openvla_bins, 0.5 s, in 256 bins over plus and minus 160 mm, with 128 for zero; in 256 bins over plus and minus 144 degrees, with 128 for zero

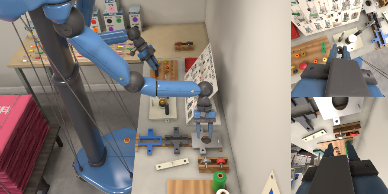R 278 180 1259, 6 96 28, 99 -3 -10, 44. L 60 -174 1538, 56 77 32, -54 62 -57, 20. Base. Camera 1175, -9 -71 -69

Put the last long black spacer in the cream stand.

128 128 128 128 128 128 120 109 216 115 128 128 128 27 128 128 128
